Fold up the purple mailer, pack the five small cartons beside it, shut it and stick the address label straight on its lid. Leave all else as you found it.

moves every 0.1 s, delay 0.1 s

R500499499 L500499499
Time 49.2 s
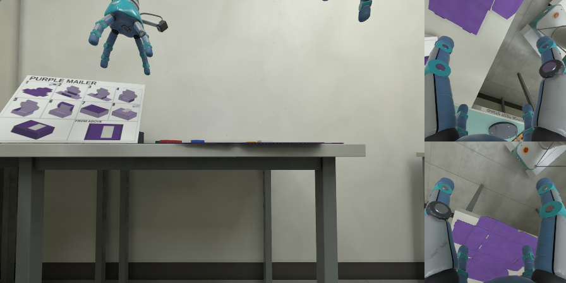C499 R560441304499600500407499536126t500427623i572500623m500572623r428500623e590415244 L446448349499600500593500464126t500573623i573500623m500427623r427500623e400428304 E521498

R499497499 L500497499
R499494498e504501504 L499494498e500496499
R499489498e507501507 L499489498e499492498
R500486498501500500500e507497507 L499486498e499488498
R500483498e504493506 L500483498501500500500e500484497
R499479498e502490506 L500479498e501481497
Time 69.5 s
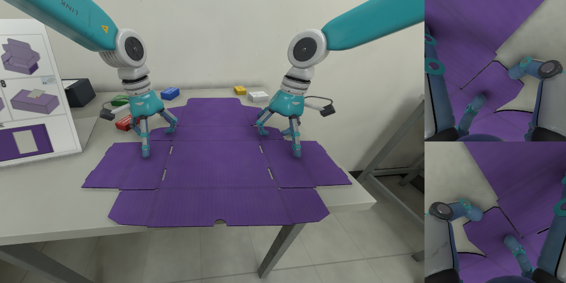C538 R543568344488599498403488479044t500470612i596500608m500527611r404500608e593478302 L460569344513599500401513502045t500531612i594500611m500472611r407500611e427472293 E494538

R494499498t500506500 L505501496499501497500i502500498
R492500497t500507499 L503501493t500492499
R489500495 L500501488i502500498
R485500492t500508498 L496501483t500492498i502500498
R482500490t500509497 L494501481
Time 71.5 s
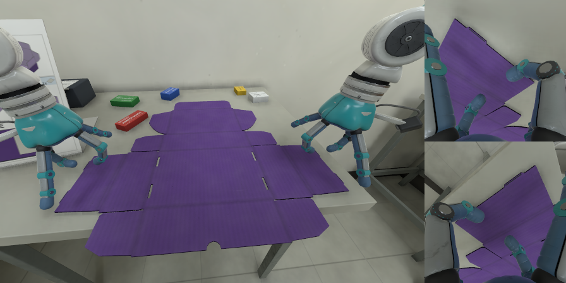C539 R559561316485599497404485478041t500473611i596500608m500527611r404500608e618466288 L433562306516599499401516502041t500527611i592500612m500472611r407500611e392450280 E494538

Le496501498
hold
hold
hold
R500506499 L501506498e500509502
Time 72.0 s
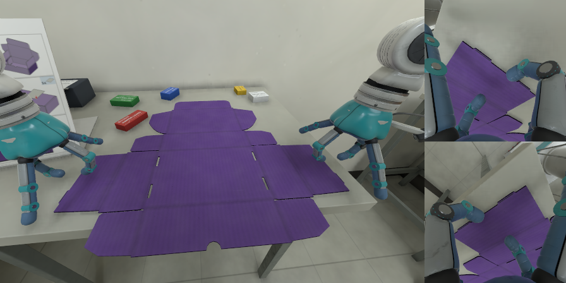C539 R562562313485599497404485478041t500473611i596500608m500527611r404500608e620466286 L431563303516599499401516502041t500527611i592500612m500472611r407500611e389451278 E494538

R499513498 L502513498e497517502
R499510497 L501510498e497513501
Le499504500
hold
hold
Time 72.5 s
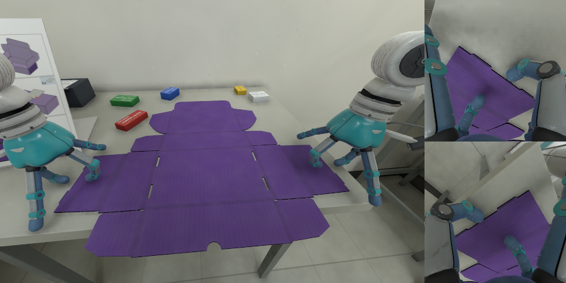C539 R561566312485599496404485478041t500473611i596500608m500527611r404500608e619468287 L431567302516599499401516502041t500527611i592500612m500472611r407500611e388455279 E494538

L500499500
R500501500 L500501501501499501500
R500504499 L500502501501499502500
R500506499 L500503501
R499505499 L501504500
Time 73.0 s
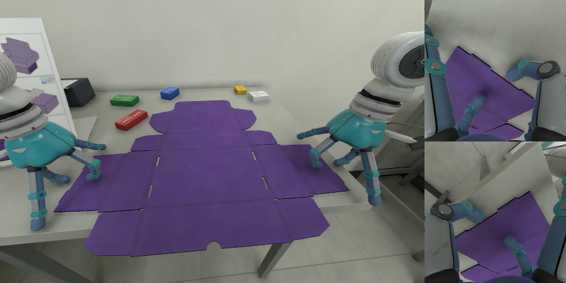C539 R561566313485599496404485478041t500473611i596500608m500527611r404500608e619469287 L431568303514599500401514502041t500527611i592500612m500472611r407500611e389455280 E494538

R498504499 L502504499
R497503499 L503503499
R495502498 L505502499t500501502
R493501498 L507502499i504500496
R492501498t500498502 L508501499
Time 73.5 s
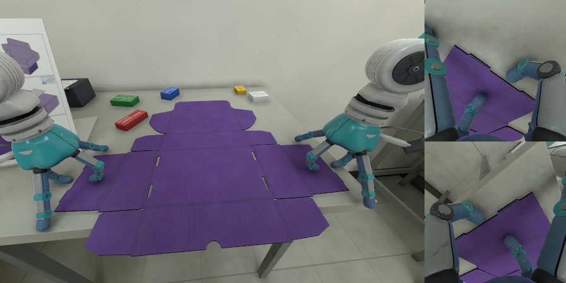C539 R560568313486599497404486478041t500473610i596500608m500527611r404500608e618470289 L432569303513599500401513502041t500527609i592500612m500472611r407500611e391456281 E494538

R492501498 L509501499t500502503
R493501498 L508501499
R493501499t500499503 L507501499t500501503
Rt500501502 Lt500499502
R496501499t500503502 L505502499t500497502
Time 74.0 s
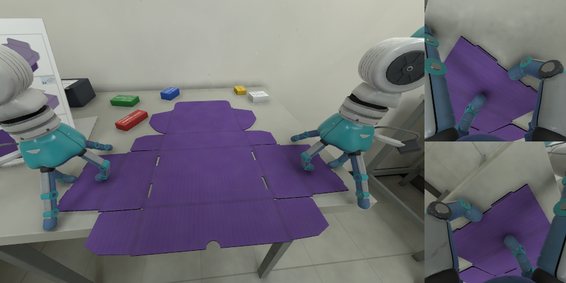C539 R558568313487599497403486478045t500469611i596500608m500527611r404500608e616470290 L435569303512599500401512501045t500531611i592500612m500472611r406500611e393456282 E494538

Lt500496502
Rt500505501 Lt500495502
Lt500494501
Rt500506501
L504502499t500493500
R496497500499499502500t500507500 L505497499500501497500t500493500r497500497
R495493500 L505492498499501496500t500492500e489500494
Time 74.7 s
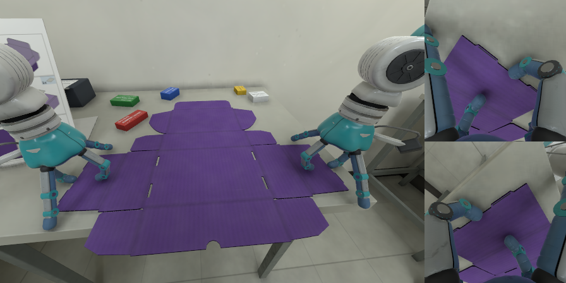C539 R558567313487599497403487478044t500470612i596500608m500527611r404500608e616470290 L435568303512599500401512501045t500531613i592500612m500472611r406500611e393455282 E494538

R495489500t500507498 L505488498t500492498e488499493
R496485499500499502500t500509497 L504485499500501498500t500490496e489498493
R497483499500499503500t500510496 L504484499501501498500t500490495
R496484499500500503500t500510495 L504484500501501497500t500490494
R495484499500500503500t500509495 L505484500500500496500
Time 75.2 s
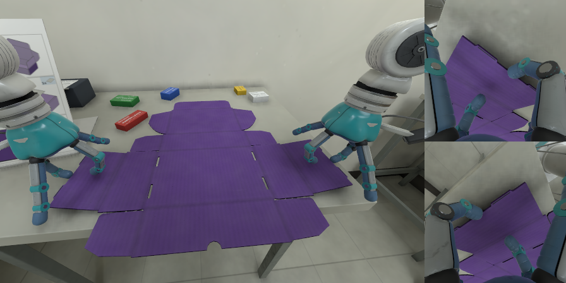C539 R558562313485599496404484478044t500470614i596500608m500527611r404500608e618467288 L435563303515599500401515502043t500529614i592500612m500472611r406500611e388454279 E494538

R495484499499499503500t500509494 L506484500500500496500t500491495
R494485499499499503500 L507485499500501497500
R492486498499500503500 L508486499500501497500t500494496
R490486498500500504500 L510486500500500497500t500496497i502500498
R490486499500500503500t500499501 L509486500500500497500t500502501
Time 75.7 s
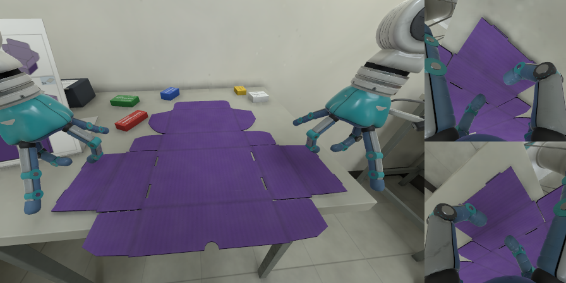C539 R555555312480598495405479478036t500478608i596500608m500527611r404500608e619464287 L438555303521598499402521502036t500521608i592500612m500472611r406500611e385451276 E494538

R490486499499500502500t500494503 L510485500t500506503
R489486498499499502500 L511486500500500498500i502500498
R489488498500499503500 L511489500500500497500
R491492498500500503500t500498501 L509492500500500497500t500502501
R503498499 L498498499i504500497
